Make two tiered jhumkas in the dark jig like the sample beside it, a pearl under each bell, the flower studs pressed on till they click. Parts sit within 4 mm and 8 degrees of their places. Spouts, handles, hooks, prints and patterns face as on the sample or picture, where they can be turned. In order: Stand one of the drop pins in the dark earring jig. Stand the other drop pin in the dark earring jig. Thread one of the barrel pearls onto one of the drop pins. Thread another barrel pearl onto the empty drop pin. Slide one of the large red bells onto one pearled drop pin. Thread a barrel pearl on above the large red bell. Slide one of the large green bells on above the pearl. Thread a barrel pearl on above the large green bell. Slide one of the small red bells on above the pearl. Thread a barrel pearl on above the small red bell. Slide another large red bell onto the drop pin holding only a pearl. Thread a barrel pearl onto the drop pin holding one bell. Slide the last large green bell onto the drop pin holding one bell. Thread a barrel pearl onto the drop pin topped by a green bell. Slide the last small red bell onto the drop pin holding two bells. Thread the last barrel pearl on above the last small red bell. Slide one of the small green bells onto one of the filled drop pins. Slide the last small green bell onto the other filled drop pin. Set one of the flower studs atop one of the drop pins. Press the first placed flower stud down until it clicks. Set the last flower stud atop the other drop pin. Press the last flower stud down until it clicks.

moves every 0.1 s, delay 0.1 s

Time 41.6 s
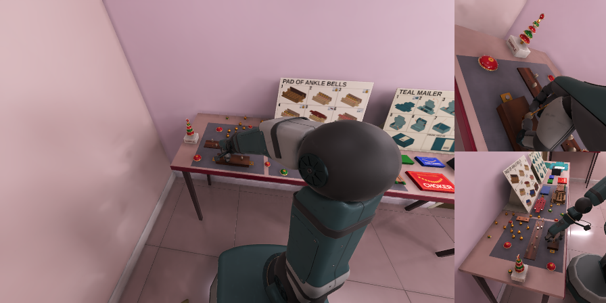C546 R497635376498600507466493594008t517531606i518564608m506543573e536532281

R500475500
R500462500
R498454500
R487457501499498500500
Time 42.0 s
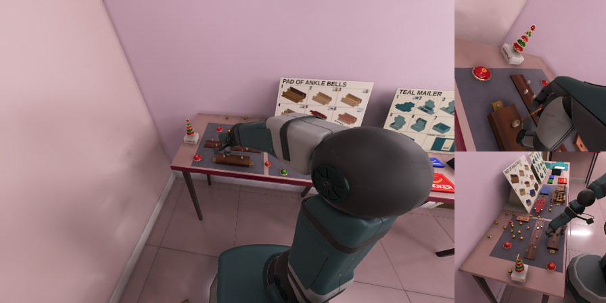C546 R497620376498600507466493594008t517531606i518564608m506543574e539530273

R474468503498495500500t499494500i499506499
R460486505498492499500t498486502i498515499
R452502505498491499500
R452518504497491499500t498490501i499509500
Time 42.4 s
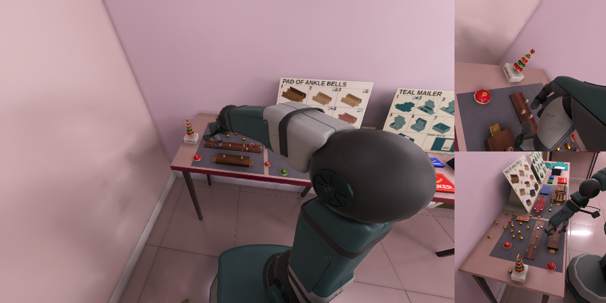C546 R482613378498600504456496590025t516520607i516575608m506544574e535531277

R456529503498493499500
R461536503498494499500t500498499
R467538502499495500500
R478536501500497500500
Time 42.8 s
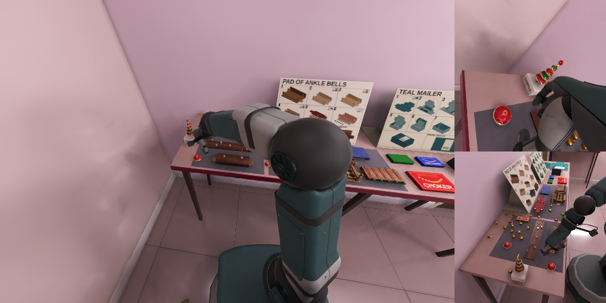C546 R466626379500600500448500585030t515516607i516578608m506544574e526536289

R489531499500498500500
R496520499
R499511499
hold
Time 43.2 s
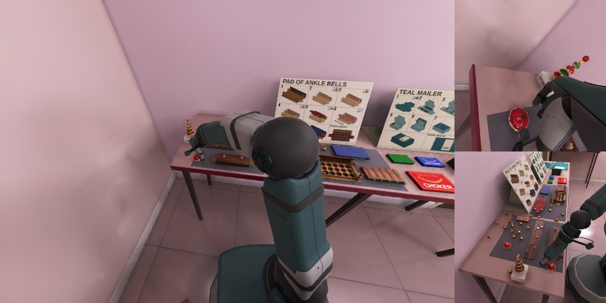C546 R464636379500600500446500584030t516516607i516578608m506544574e523538293

hold
R500500500
hold
R500501500
R498507500
R496514500
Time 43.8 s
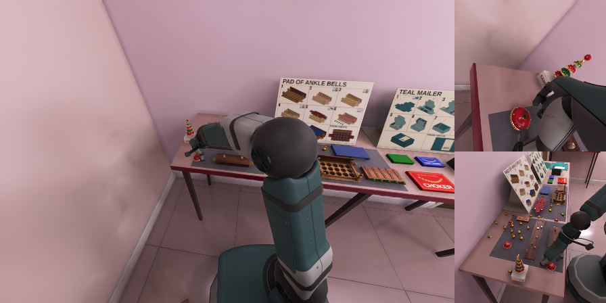C546 R463636379500600500446500584030t516516607i516578608m506544574e522539293

R497515501
R499511500
R500505500
hold
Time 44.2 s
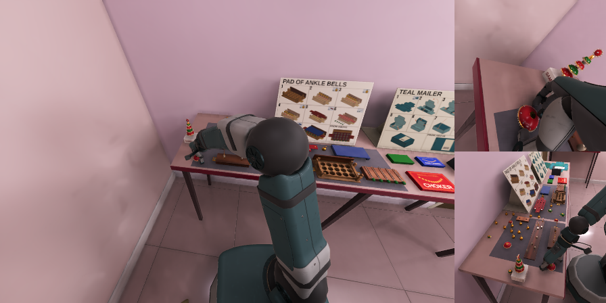C546 R462642379500600500446500584030t516516607i516578608m506544574e521540295

Rt501504499i501495500
Rt501505499
hold
Rt500504500i500495500
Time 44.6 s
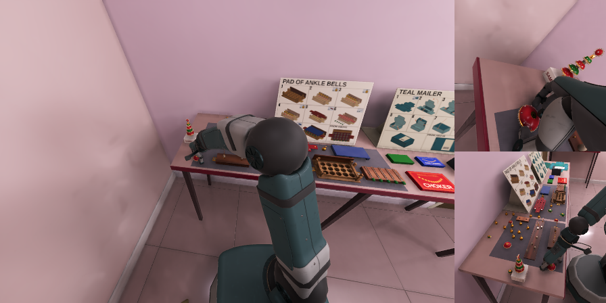C546 R462642380500600500446500584024t516520606i517574607m506544574e521540296

Rt500503500i500495500
Rt500499500i500499500
Rt500501499i500497499m500500499
Rt500504499i501495498m500500497
Rt500505499
